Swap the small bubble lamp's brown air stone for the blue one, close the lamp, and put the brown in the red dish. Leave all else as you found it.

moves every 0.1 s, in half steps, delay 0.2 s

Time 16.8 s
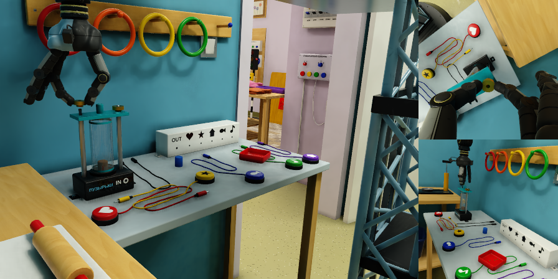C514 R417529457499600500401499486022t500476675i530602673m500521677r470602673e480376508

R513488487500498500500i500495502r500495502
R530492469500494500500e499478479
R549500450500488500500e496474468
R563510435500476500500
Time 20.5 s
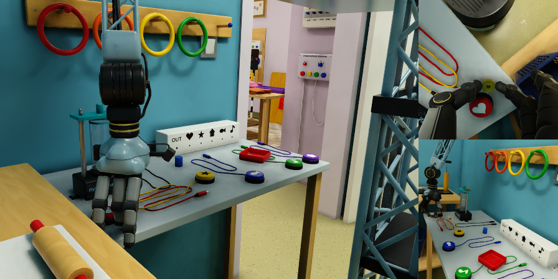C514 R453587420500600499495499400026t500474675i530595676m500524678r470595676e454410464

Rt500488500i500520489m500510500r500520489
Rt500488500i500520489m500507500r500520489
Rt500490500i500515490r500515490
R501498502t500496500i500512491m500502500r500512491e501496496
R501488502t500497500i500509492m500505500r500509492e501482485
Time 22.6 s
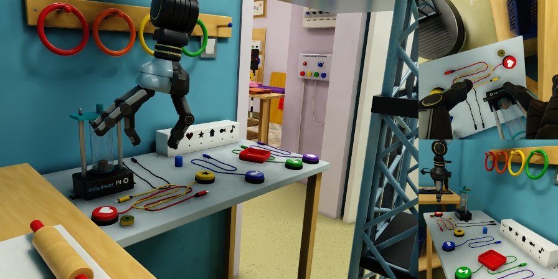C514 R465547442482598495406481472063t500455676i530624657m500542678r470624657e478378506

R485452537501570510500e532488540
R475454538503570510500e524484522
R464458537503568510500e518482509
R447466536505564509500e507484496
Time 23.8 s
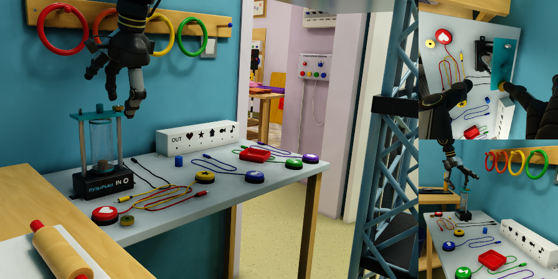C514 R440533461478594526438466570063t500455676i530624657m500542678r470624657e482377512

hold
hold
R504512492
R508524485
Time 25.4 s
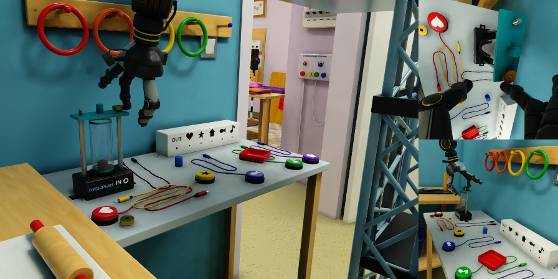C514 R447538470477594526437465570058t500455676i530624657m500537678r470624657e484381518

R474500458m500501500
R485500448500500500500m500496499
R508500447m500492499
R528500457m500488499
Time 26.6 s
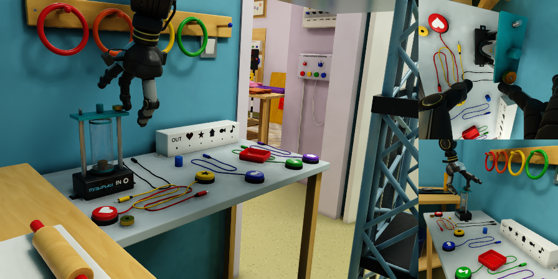C514 R446538470477594526437466570051t500455676i530624657m500529675r470624657e484380518

R464500455m500513502e477510476
R481500441m500503500e470512468
R507498443m500497500e474512471
R528498457m500492499e483506480
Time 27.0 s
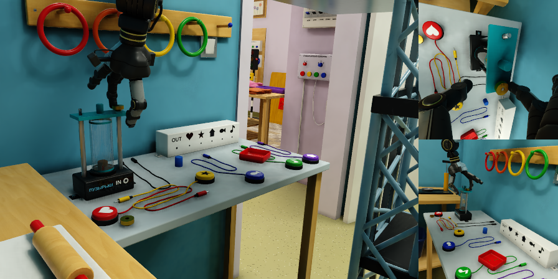C514 R439539465477594526438466570075t500455676i530624657m500553679r470624657e481382514

R542498488m500488499
R547498520m500487499
R537500549m500489499
R516504562
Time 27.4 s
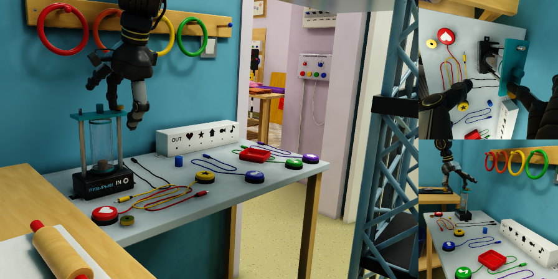C514 R446538460477594526436465569064t500455676i530624657m500543678r470624657e480382512

R489502556
R471502541m500506501e518498522
R462500512m500510502
R459500484m500513503
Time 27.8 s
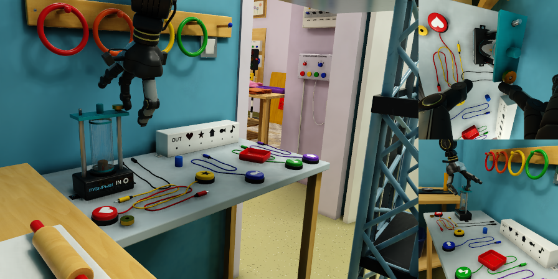C514 R446538471477594526437465570052t500455676i530624657m500531676r470624657e485380518

R464500455m500512502
R480500439
R507498443m500496500
R531498458m500491499
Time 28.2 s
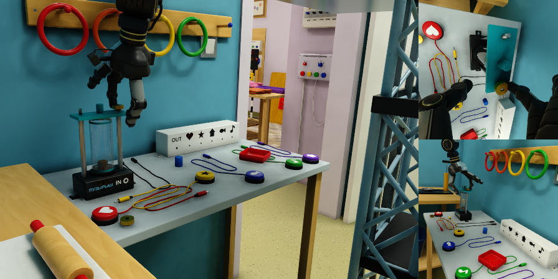C514 R440538466477594526438466571073t500455676i530624657m500552679r470624657e482381516

R542500488m500489499e502504506
R547500520m500488499
R533500548m500492499
R512500557
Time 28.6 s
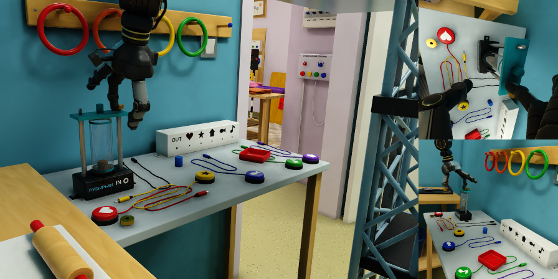C514 R446538460477594526437466569062t500455676i530624657m500541678r470624657e480382513

R490502552m500503501
R473502545m500508502
R457500529m500513503e508498510
R450500514m500515502
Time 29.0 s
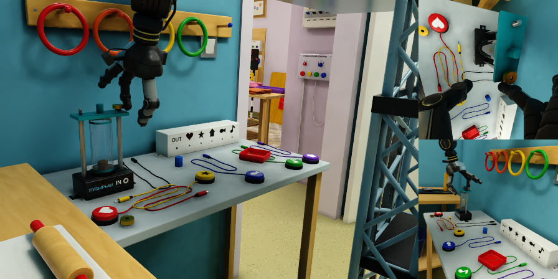C514 R446538471477594526438465570052t500455676i530624657m500531676r470624657e485379517

R465500501m500511501
Rm500504500
Rm500499500
hold
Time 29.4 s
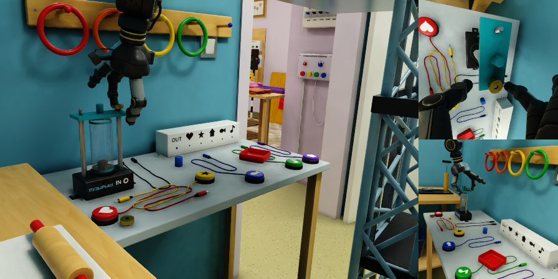C514 R439538472478594526437466570067t500455676i530624657m500546678r470624657e484380517

R503500501
R511500501m500498500
R517498501
R509498489
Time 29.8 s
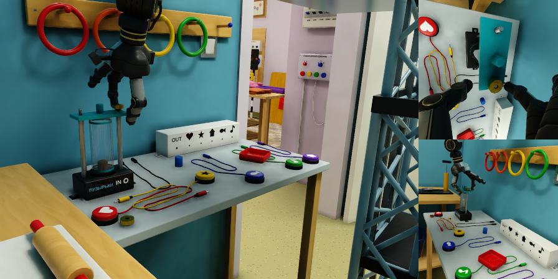C514 R440538472477594526437466570065t500455676i530624657m500543678r470624657e484380518

R497500472
R489502453
R490500444
R509500442m500492499e477512474
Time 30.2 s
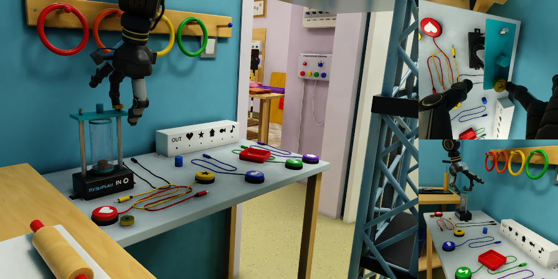C514 R440538468477594526438466570071t500455676i530624657m500549679r470624657e482380515

R529498455m500488499
R544500488m500486498
R545498521m500489498
R531500544m500496499
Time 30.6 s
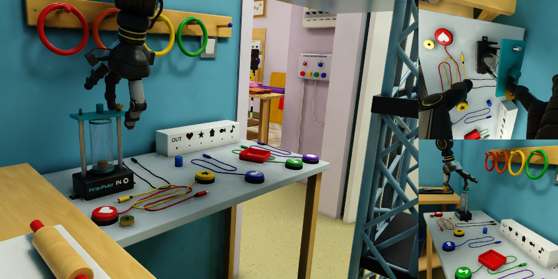C514 R444538459477594526437466570063t500455676i530624657m500542678r470624657e479381511

R511500553m500501500
R489500550m500506502e525494530
R471500541m500509502
R462502512m500512503
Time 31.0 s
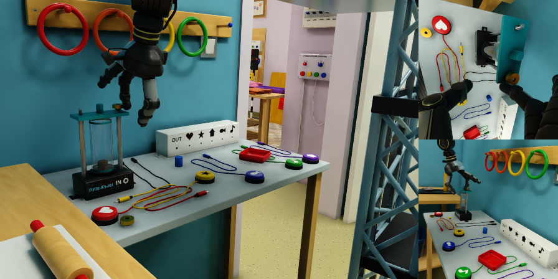C514 R448537469477594526437465570054t500455676i530624657m500532676r470624657e484379517

R460500481m500512502
R468500454m500508501
R481500443
R507500445m500496499e477512474
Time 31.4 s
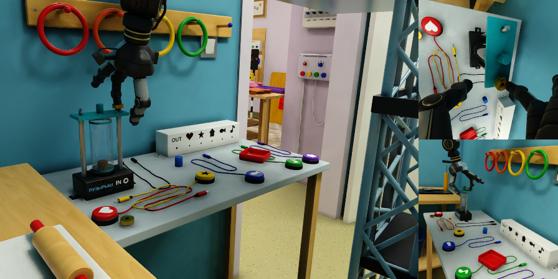C514 R440538468477594526438466570072t500455676i530624657m500550679r470624657e482380514

R528498457m500491499e487510485
R542498488m500489499
R545500521m500489499
R529500545
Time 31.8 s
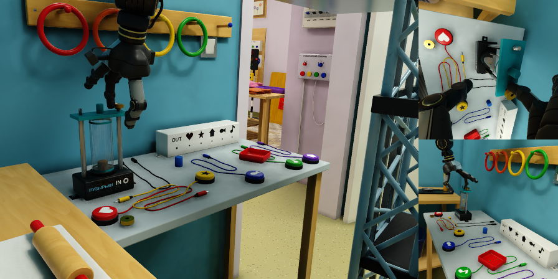C514 R444537459477594526437466569065t500455676i530624657m500544678r470624657e479381511

R509500554m500499500
R487502551m500504501
R471500541497500499500m500507502
R459496524491500490500m500509502e518488517
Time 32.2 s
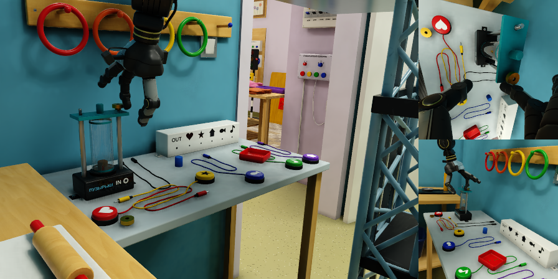C514 R447537469477594526437465570056t500455676i530624657m500535677r470624657e484379516

R455490511485500486500m500507501
R469490502488500489500m500504500
Rm500501500
Rm500499500
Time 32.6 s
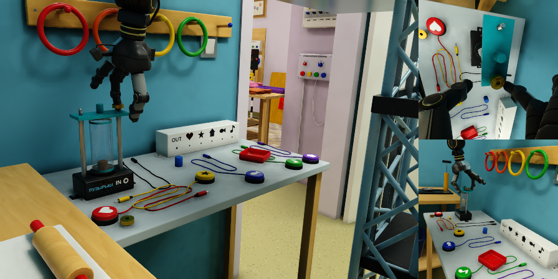C514 R440536472484597519436475572065t500455676i530624657m500544679r470624657e487376519

R500500500
R498500501497504499500t500502500m500498500
R492494501489520493500t500506500m500495500
R484488501479538486500t500509500m500492500
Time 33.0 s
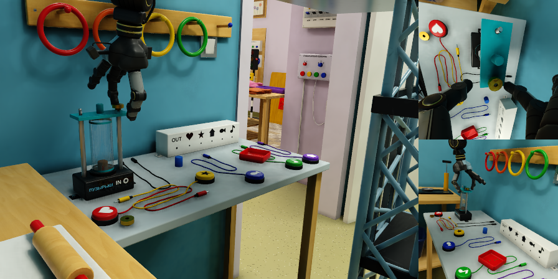C514 R440536472485597518436476573064t500455676i530624657m500543679r470624657e487376519

R483488506476550485500t500511500m500489500
R489492510477554488500t500512500m500488500
R493496511483548493500t500513500m500488500
R494498508491538497500t500513500m500488500
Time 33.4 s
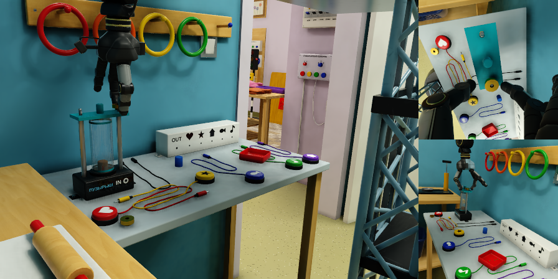C514 R437534473498600506462494592044t500465676i530624657m500533679r470624657e491378525

R495498504496512499500t500511500m500488500
R498500501500482500500t500505499i500499501m500493498r500499501
R500500500500450500500t500508496i500495504m500485494r500495504
R500500500500426500500t500513494i500493506m500477490r500493506
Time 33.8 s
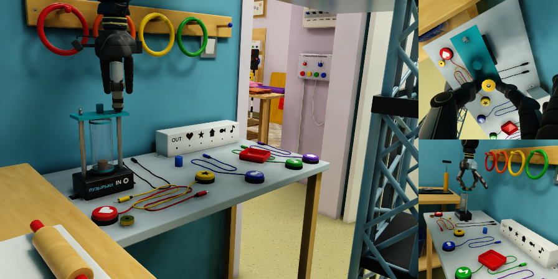C514 R436534474499600501471498596026t500475677i530624657m500524680r470624657e493380528

R500500500499416498500i500492506r500492506
R502500499500414500500t500515495i500492506m500477491r500492506
R500500500500414500500t500514495i500492506r500492506
R502498499500416500500i500492505r500492505
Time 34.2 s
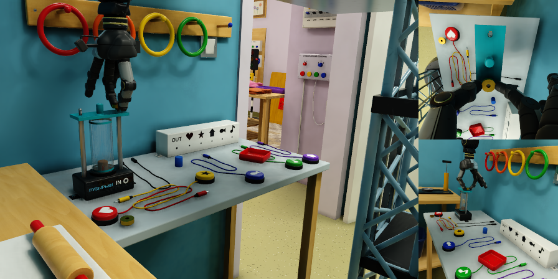C514 R436534474499600501424499565023t500476675i530616664m500523678r470616664e495383532

R499498498499418498500i500492505r500492505
R499498498499418498500i500492505r500492505
R501496497498430501500i500492505r500492505
R501490497498454501500i500492504r500492504
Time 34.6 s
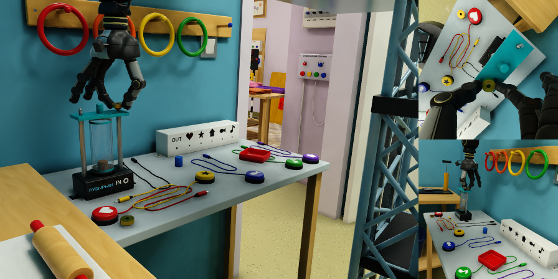C514 R436534474499600500400499510023t500476675i530607670m500523678r470607670e496386535

R502484499500476500500i500491504r500491504
R502480499
R502482499500498500500
R500488500i500498502r500498502
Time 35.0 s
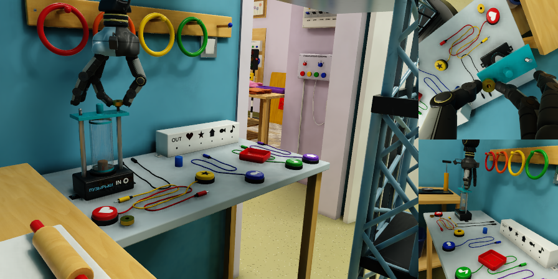C514 R436531474499600500401499486023t500476675i530597675m500523678r470597675e498385536

hold
hold
hold
R502492508
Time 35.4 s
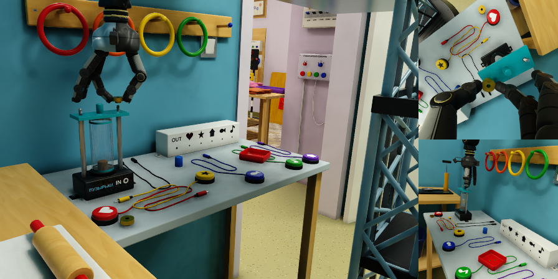C514 R436529474499600500401499486023t500476675i530595676m500523678r470595676e499384536

R508488518500502500500
R523498545500508500500
R539516567500514500500e543502536
R550546570500522500500e538518540
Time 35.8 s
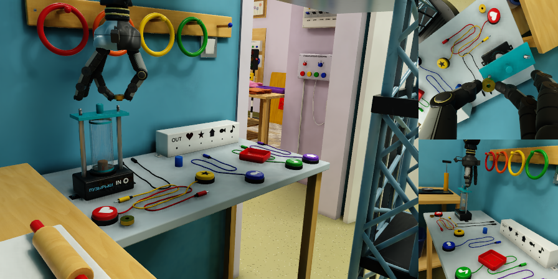C514 R438528478499600500401499489023t500476675i530595677m500523678r470595677e502382538

R557570559500532500500
R556586543500540500500
R554590531500542500500
R554592522500544500500e499564523
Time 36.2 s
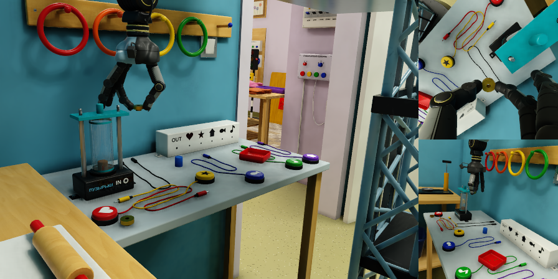C514 R449542491499600500401499510023t500476675i530595677m500523678r470595677e508388545

R552596517502544499500e500574527
R549600509502542499500e500586525
R548602505500536500500e504592526
R544600500501528502500e508596525
